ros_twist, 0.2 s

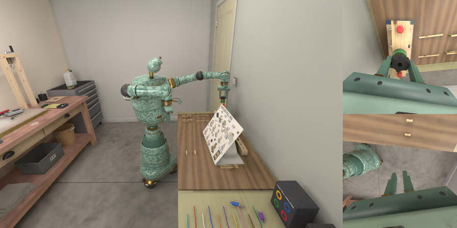R 586 -230 274, 0 0 -100, 91 -41 0, 17. L 561 473 257, -1 1 -100, -89 -46 0, 44. Base. Camera 1355 -831 765, -70 58 -41, 65 76 -5

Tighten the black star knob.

right_twist: {linear: {x: 0.000, y: 0.000, z: 0.000}, angular: {x: 0.00, y: 0.00, z: 0.00}}
right_gripper: {position: 0.017}
left_twist: {linear: {x: 0.000, y: 0.002, z: 0.000}, angular: {x: -0.02, y: 0.02, z: -2.18}}
left_gripper: {position: 0.034}
cmd_vel: {linear: {x: 0.000, y: 0.000}, angular: {z: 0.00}}
